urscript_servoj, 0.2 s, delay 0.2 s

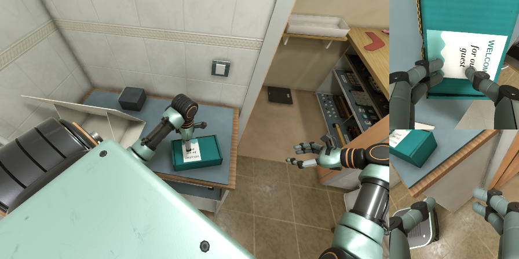R joints 31 -1 73 43 -98 21, 584 -64 184, 3 69 -72, 98 -16 -12, 52, tips 0 -35 145, 12 34 146, -12 34 146. L joints 0 20 109 23 -109 54, 406 318 103, -3 -2 -100, -68 -73 3, 31, tips 0 24 146, 12 -23 146, -12 -24 147. Torso joints 858. Base. Head 38 54. Camera 112 46 770, 46 36 -81, 61 -79 0
servoj([0.5438, -0.0256, 1.2662, 0.7499, -1.7096, 0.3727]) # right
rq_move(150) # right
set_thumb([0.000, -0.035, 0.145]) # right
set_index([0.012, 0.034, 0.146]) # right
set_middle([-0.012, 0.034, 0.146]) # right
servoj([0.0063, 0.3538, 1.9022, 0.3992, -1.9079, 0.9502]) # left
rq_move(193) # left
set_thumb([0.000, 0.024, 0.146]) # left
set_index([0.012, -0.023, 0.146]) # left
set_middle([-0.012, -0.024, 0.147]) # left
set_torso([0.858])
set_base([0.000, 0.000, 0.0000])
set_head([0.6619, 0.9427])

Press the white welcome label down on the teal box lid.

servoj([0.5487, -0.0273, 1.2557, 0.7475, -1.7066, 0.3702]) # right
rq_move(149) # right
set_thumb([0.000, -0.036, 0.145]) # right
servoj([-0.0037, 0.3389, 1.8532, 0.3759, -1.8536, 0.9252]) # left
set_index([0.012, -0.023, 0.147]) # left
set_middle([-0.012, -0.023, 0.146]) # left
set_base([0.000, 0.000, -0.0002])
